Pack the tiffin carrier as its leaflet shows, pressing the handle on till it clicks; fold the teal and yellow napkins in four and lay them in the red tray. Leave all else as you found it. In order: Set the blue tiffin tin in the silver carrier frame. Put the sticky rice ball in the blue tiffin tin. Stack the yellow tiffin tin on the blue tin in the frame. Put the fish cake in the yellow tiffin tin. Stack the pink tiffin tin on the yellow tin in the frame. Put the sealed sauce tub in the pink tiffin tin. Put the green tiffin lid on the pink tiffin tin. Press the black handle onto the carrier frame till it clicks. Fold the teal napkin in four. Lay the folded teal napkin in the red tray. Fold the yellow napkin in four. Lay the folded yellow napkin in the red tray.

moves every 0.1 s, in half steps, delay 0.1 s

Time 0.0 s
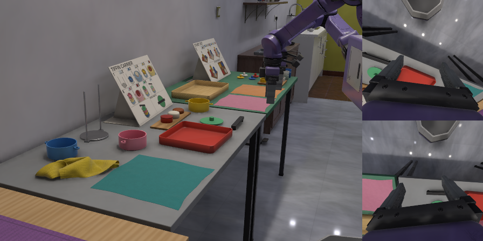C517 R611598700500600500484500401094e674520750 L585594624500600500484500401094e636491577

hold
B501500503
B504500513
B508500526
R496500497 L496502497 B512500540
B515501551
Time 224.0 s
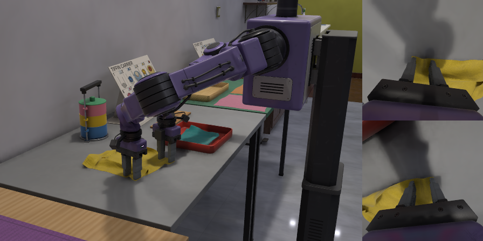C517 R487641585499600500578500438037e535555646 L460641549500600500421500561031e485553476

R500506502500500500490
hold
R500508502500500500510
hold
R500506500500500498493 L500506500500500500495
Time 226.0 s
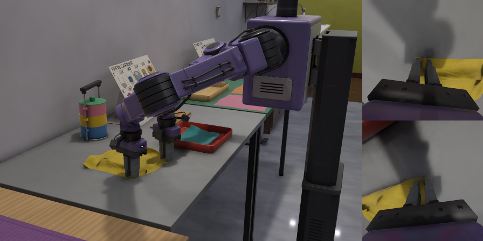C517 R487641585499600500578501438011e534555646 L460641549500600500421500561011e485553476

R498506502500500500496 L498506500500500500497
hold
L498506500500500500495
hold
hold
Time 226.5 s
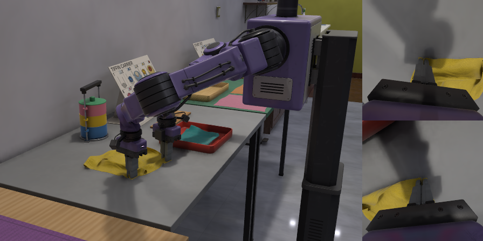C517 R487641584499600500578501438005e534555646 L460641549500600500421499561002e485553476

hold
L498508500
hold
R500506502500500500495 L498506500
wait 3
R498508502
hold
R500506502
hold
hold
R499494504500498498500 L496494497498498500500
R499478506 L493480497
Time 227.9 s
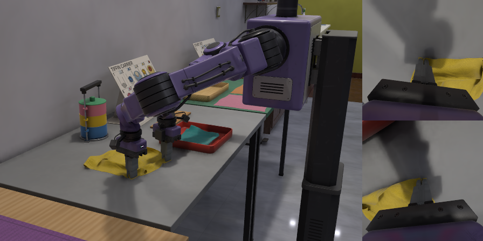C517 R487641584499600500578501438002e534555646 L460641549500600500421500561002e485553476

R498456508498498498500 L487458493
R500440508e500468520 L485440491
R502430509e502466523 L486430489
R502430509e502466521 L486428489
R505430507500502498500e501460518 L484430489498502498500
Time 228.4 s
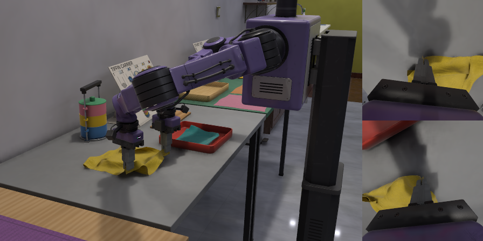C517 R487631586500600500579500439002e534549650 L457631548500600500421500561002e485548474

R505432507e501460516 L484432487
R505432505500504498500e501458515 L484432487500504500500
R507430503e501456515 L486430487500504500500
R510430500500504500500e502456513 L486430487500506500500
R511430498500506500500e502456511 L488430490500506500500
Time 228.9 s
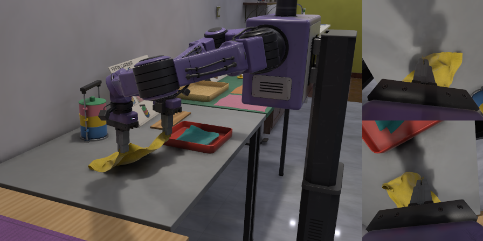C517 R488615588501600500578499437002e535539654 L454615545500600500422500562002e486541469

R511430494500510500500e501456506 L485430493500508500500
R512430492500512498500e502458502 L487430495500510500500e500484498
R516430489500512498500e502456500 L489430496498512500500e500476498
R517432487500512500500e502452498 L491432496498512500500
R518432483500514500500e503450496 L492432500500514500500
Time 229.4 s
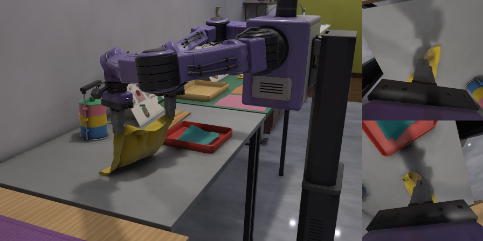C517 R490599586501600500573499432002e535529656 L451599543500600500426500568002e486537467

R518432481500516500500e502452492 L493432503500516500500
R519432477500518498500e500456490 L491432504500518500500
R521436476500520498500 L491436504500520500500
R524442470500524500500 L490442508500524500500
R527446464500528500500 L490446512500530500500
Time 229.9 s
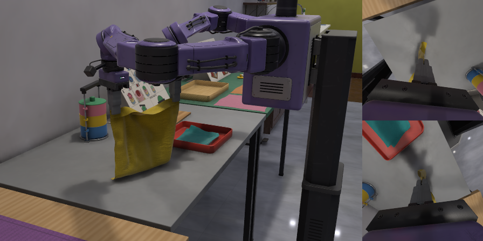C517 R495583582501600500564499423002e536518654 L449584543500600500436500576002e486531468

R529454457500534500500 L488452518498536500500
R529460453500538498500e498454467 L488458522500538500500
R528470448500540500500e497462463 L491470525500540500500
R526480448498542500500 L493480527500540500500
R524486448498542500500 L497488528500540500500
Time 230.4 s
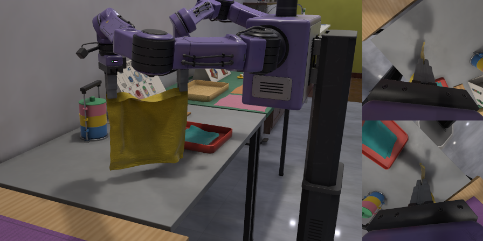C517 R501573572500600500541500409002e536507648 L446573547500600499459500591002e483528473

R520488447500540500500 L498488530500540500500
R516492446500540500500 L501492529500540500500
R514494446500540500500e495478452 L505494529500542500500
R513498445498540500500 L506498530500540500500
R508498447498540500500 L510500532502540500500e492512523
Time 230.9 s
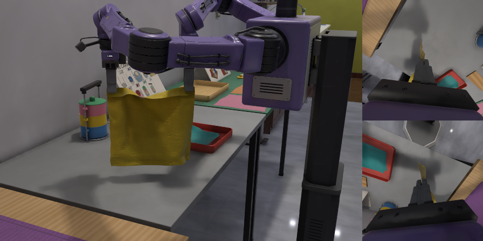C517 R506571559500600500506500400002e535498634 L446570554500600499493501600002e480528480

R506498446500540500500 L512500533502540500500e492514523
R504498448500540500500 L514498531500540500500e491516525
R502498447500540500500 L517498530500542500500e494506521
R498500449500540502500 L521500528500540500500e494506519
R496500456500534502500 L518500524500534500500e495508517
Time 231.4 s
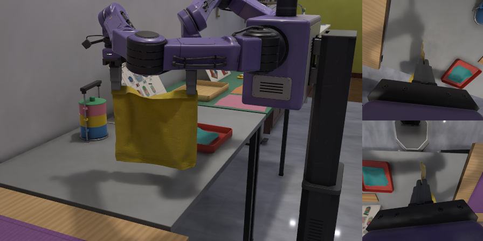C517 R507570547501600500477500403002e535495624 L448570561500600499522501597002e479530485

R496498467498526502500 L515498517500524500500e498506510
R499500482498514500500 L508498510500514500500
hold
hold
hold
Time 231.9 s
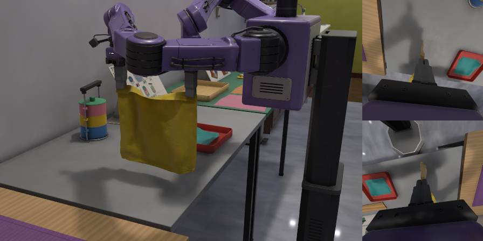C517 R507570541500600499460499408002e536494617 L451570565500600499540501592002e478531487

hold
hold
hold
hold
hold
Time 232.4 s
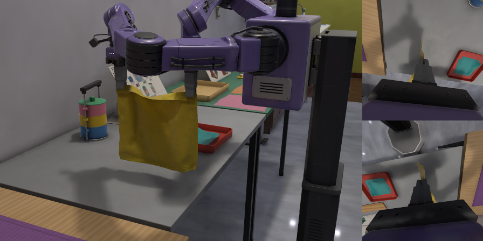C517 R507570541500600499460499408002e536494617 L451570565500600499539501592002e478531487

hold
hold
L502500500
hold
hold
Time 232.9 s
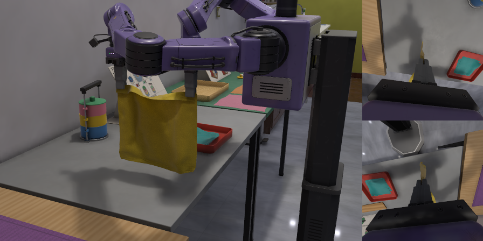C517 R507570541500600499460499408002e536494617 L451570565500600499539501592002e478531487

L500500500
hold
hold
hold
hold
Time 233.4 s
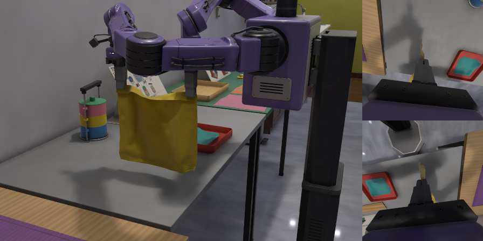C517 R507570541500600499460499408002e536494617 L451570565500600499539501592002e478531487

hold
hold
hold
hold
hold
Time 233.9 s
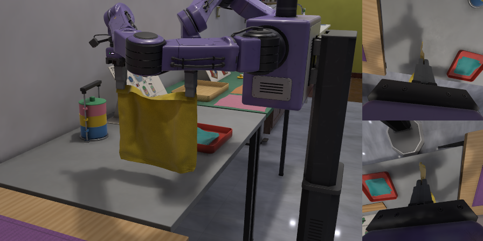C517 R507570541500600499460499408002e536494617 L451570565500600499539501592002e478531487

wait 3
L500500502
R502500498502502500500 L500500502502502500500
L497502504
R505500497 L495502503
R507502497 L493502503
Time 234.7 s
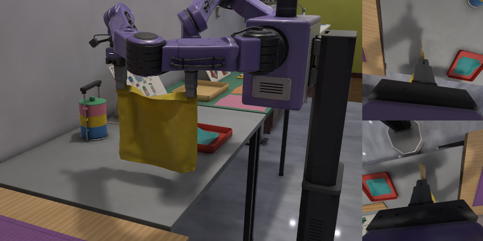C517 R507570541500600500460500409002e536493616 L451570565500600500540500592002e478531487

R509502498 L493502503
R506502499 L493502503
R507502497 L493502503
R507502497 L493502503
R507502497 L495502503
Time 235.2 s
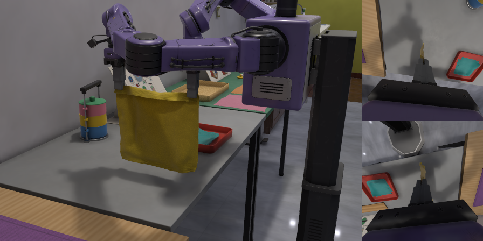C517 R508571540500600500459500409002e536493616 L449571566500600500540500592002e478532488

R507502497 L495502503
hold
R504502499 L498502502
R500500500 L500498500
hold
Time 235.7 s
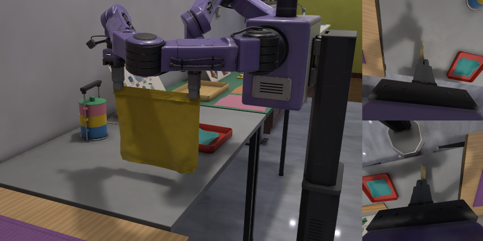C517 R509571539499600500459500409002e536493615 L449571566500600500540500592002e478532489

L500498500
hold
hold
hold
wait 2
R504508503 L502508500
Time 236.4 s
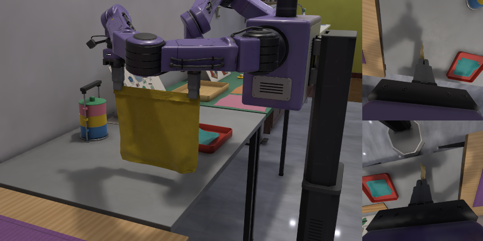C517 R509571539500600500459500409002e536493615 L449571566500600500540500592002e478532489

R503520507500498498500 L502518502
R504534511 L505532507
R506542513 L506540513
R510542520 L512544523
R513538529e495508526 L515540529
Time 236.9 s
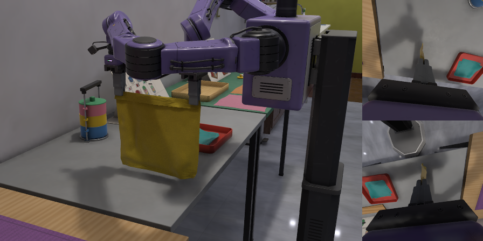C517 R510577541501600500460501408002e535494616 L449577567500600500540500592002e478534489

R515532538e498506534 L518532536500500500500
R518528542e499504536 L519528540
R518528542 L518528542
R519528540 L519528540
R517530538500500500500 L517530538e498518532
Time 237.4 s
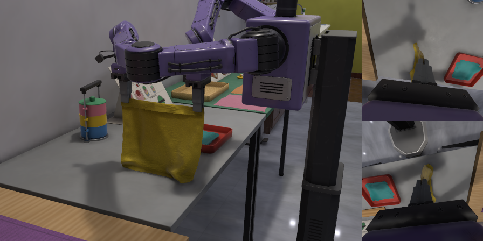C517 R513585550500600500460500408002e535495623 L453585576500600500540500592002e477537495

R518530536 L518532536e500524531
R518532536 L516534536
R515534538 L515532538
R516536536e499510524 L518534536
R516536536e499512526 L516534536
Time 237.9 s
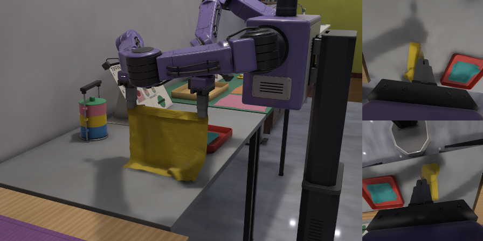C517 R517592559500600500460500408002e535495629 L457592584500600500540500592002e476542502

R518536534e499512524 L516536534
R516536534 L516536536
R516536534 L516536534
R516534534 L516536534
R516534536 L516536534
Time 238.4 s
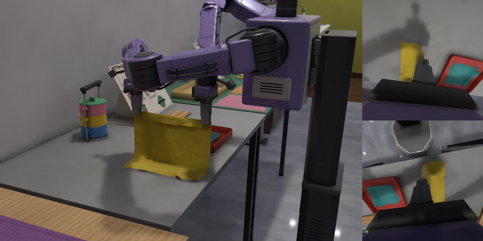C517 R521601566500600500460500408002e535498634 L461601592500600500540500592002e477546509

R516534536 L516534536e509524536
R516536536e500512522 L516534536
R516536536e500514520 L516536536
R516536536e500514520 L516536534
R518536534e499512516 L516536534
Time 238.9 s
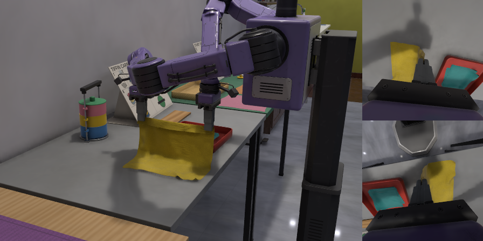C517 R524609575500600500460500408002e535500638 L464609600500600500540500592002e479550517

R516534534e499512516 L516534536
R516534534 L516534536
R516534536 L516534536
R516534536 L516532534
R515528529 L513528529
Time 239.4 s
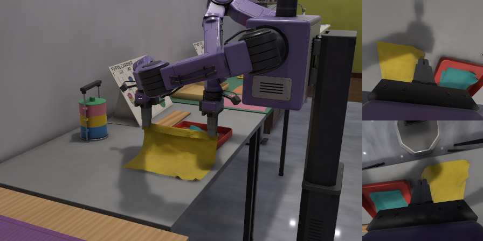C517 R528618583500600500460500408002e535503642 L468618609500600500540500592002e483555527

R510522522 L510522522
R506512511 L506512511
hold
hold
L500500500
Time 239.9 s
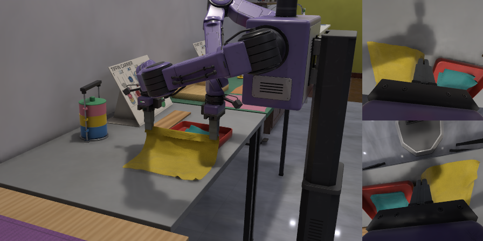C517 R529621586500600500460500408002e535504643 L469621612500600500540500592002e485555530

hold
hold
hold
R496500491 L497500493
R493500482500502502500e494508491 L495500485
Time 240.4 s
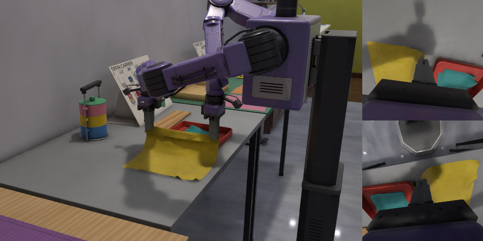C517 R529621586500600500460500408002e535504643 L469621612500600500540500592002e485556530

R487502471 L489502471
R484502464 L485502462
R484504458 L482504458e489504463
R482504458 L482504458e491506462
R482506458 L484506458e493508464
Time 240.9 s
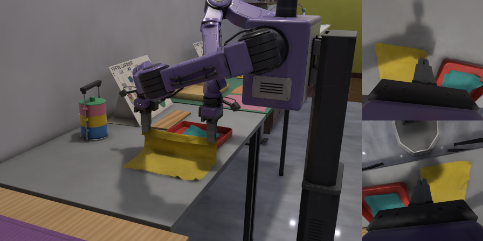C517 R526621579500600500460500408002e533506639 L466621605500600500540500592002e482556524

R482506458 L484506458e493506464
R484508458 L484510458498500500500e495506464
R483510460 L484512458
R483512460 L483514460
R483514460 L483514460
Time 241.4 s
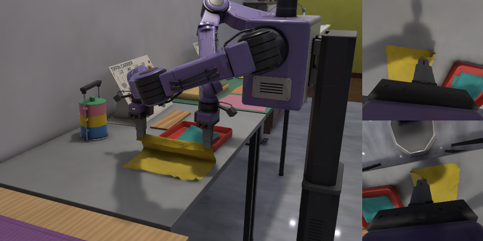C517 R522623570500600500460500409002e529510631 L463623596500600500540500592002e481557515

R483514460e489524473 L483514460
R483516460 L483514460
R483516462 L483516460
R483518462e490538478 L483518462e502510468
R485518462e490550488 L485520462e504512470
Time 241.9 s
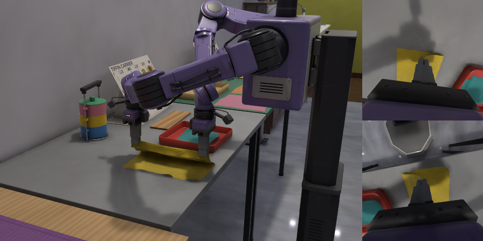C517 R518627560500600500460500408002e527516623 L459627586500600500540500592002e480557508

R487520463e491560494 L485520462e506512471
R484522464e493558495 L484522464
R484524464e496562491 L484524464e501508484
R486526465e498564489 L486526467e505508476
R488526467e500562490 L486526467
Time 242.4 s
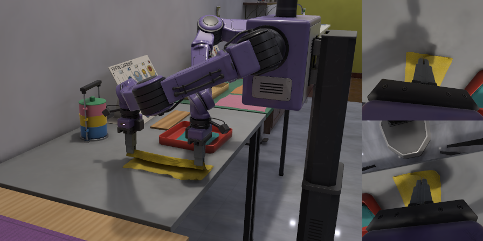C517 R515632552500600500460500409002e525528621 L455632578500600499540500592002e481560501

R489524473e502556490 L491524474
R492518480e502540490 L492518480
Re501520494 L496508489
R499504496 L499504496
hold
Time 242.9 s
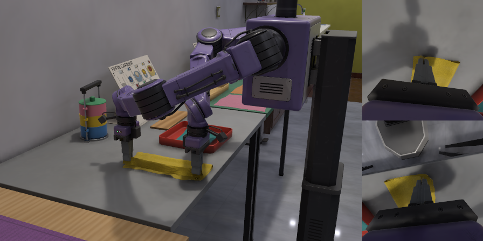C517 R513636547500600500460500409002e525539619 L453636573500600500540500592002e482562497

hold
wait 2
R502502502e501510504 L500502500
R502506502500500498500e502516509 L500504500502502500500
R502510502e504526511 L502508502
R502512502e504526509 L502512502
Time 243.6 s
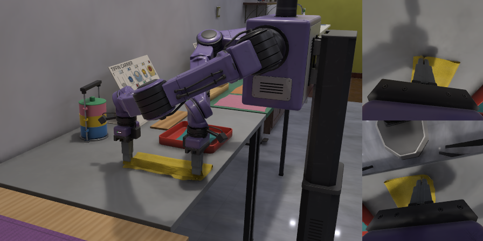C517 R513637547500600500460500408002e525541620 L453637573500600500540500592002e483561497

R502514502e503518505 L502514502
R501514504e502514500 L502514502
R502512502 L502512502
R502508502 L502508502
hold
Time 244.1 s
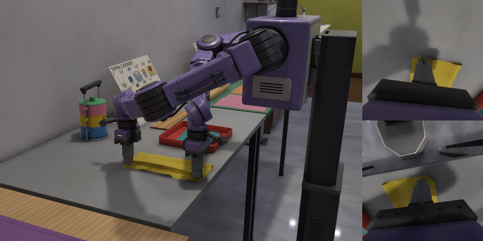C517 R513640548500600500460500408002e526545621 L454640574500600500541500591002e483563498

hold
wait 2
R500502500 L500500500
hold
L500502500
R502502500500498500511 L500502500500500500511
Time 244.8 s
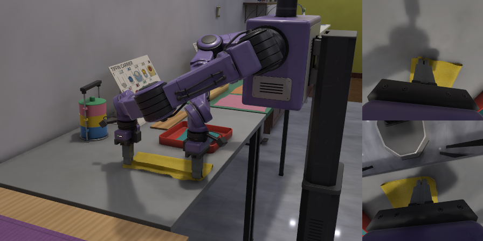C517 R513640548500600500460500408002e526545621 L454640574500600500541500591002e483563498

hold
hold
R500498500 L500498500
R500498500500500500507 L500498500500500500507
hold
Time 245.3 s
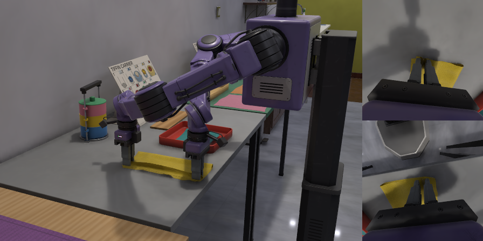C517 R514641548500600500461500408020e526545621 L454640574500600500541500591020e483563498

R500500500500500500507 L500502500500500500507
hold
R500502500500502500507 L502502500500500500507
hold
R500502500500500500508 L500500500500500500508
